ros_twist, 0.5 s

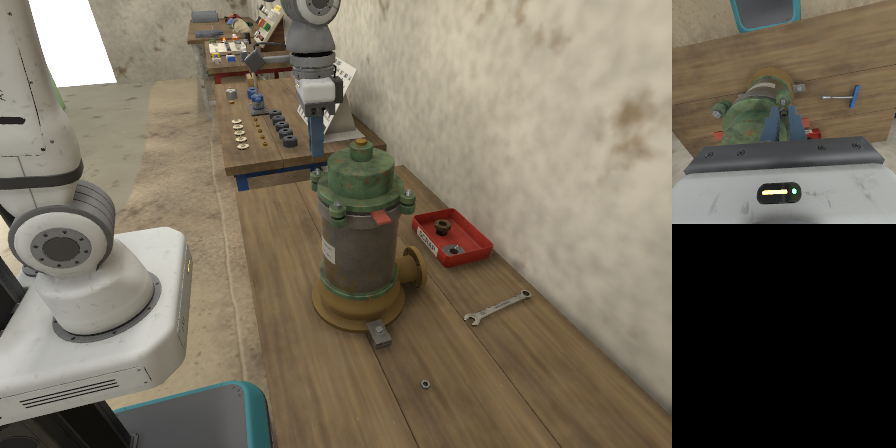R 448 66 329, -1 1 -100, 5 100 1, 12. Base. Camera 328 -515 582, 21 79 -58, 96 -26 -2

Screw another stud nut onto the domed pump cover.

twist: {linear: {x: -0.001, y: 0.001, z: -0.028}, angular: {x: -0.01, y: -0.01, z: 0.04}}
gripper: {position: 0.000}
cmd_vel: {linear: {x: 0.000, y: 0.000}, angular: {z: 0.000}}
